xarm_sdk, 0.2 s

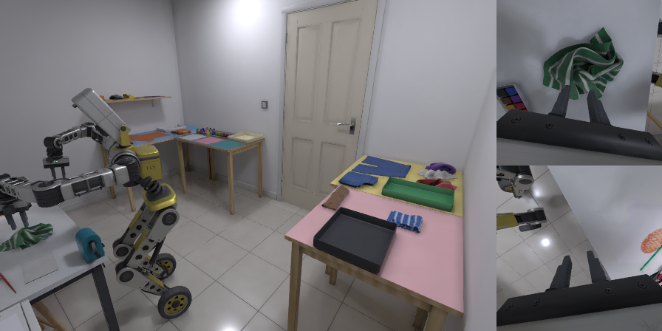R 379 -232 912, 8 0 -100, 100 4 8, 30. L 511 93 831, -1 0 -100, -99 10 1, 32. Base. Camera 112 1410 1429, -48 -81 -34, -85 52 -2
right.set_servo_cartesian([379.1, -231.7, 911.5, 175.3, 0.0, 92.1])
right.set_gripper_position(230)
left.set_servo_cartesian([511.1, 92.9, 831.1, 179.6, -0.1, -96.0])
left.set_gripper_position(247)
base.move(0.0, 0.0, 0.0)

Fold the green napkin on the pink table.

right.set_servo_cartesian([379.1, -231.8, 911.9, 175.2, 0.0, 92.1])
left.set_servo_cartesian([528.8, 96.4, 829.4, 179.9, -0.1, -88.0])
